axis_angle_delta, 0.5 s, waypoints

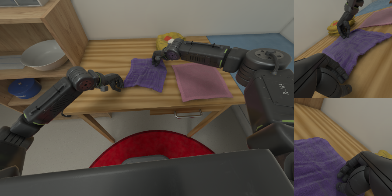R 656 -106 796, 4 22 -98, 96 27 10, 7, tips 10 29 104, 18 49 105, 3 50 105, -11 49 102, -23 51 92. L 487 92 805, -5 -29 -96, -86 49 -10, 11, tips 13 -27 104, 17 -50 105, 4 -50 105, -11 -50 102, -23 -53 92. Base. Head -6 57. Camera 122 -6 1264, 54 -5 -84, -10 -100 0

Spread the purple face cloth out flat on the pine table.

right position: 0.0 0.0 -0.1; rotation: 0.18 0.98 0.03 0.2; gripper: 0.0; thumb: 0.4 1.4 -0.4; index: -0.1 -0.9 -0.3; middle: 0.0 -0.5 -0.2; ring: 0.0 -0.6 0.0; little: 0.0 -0.6 0.0
left position: 2.8 -0.2 3.3; rotation: 0.36 -0.34 -0.87 3.0; gripper: 1.0; thumb: 0.0 -0.1 0.0; index: 0.0 0.0 0.0; middle: -0.1 -0.1 0.1; ring: 0.0 -0.1 0.0
base: 0.0 0.0 0.0
head: 0.0 -0.1
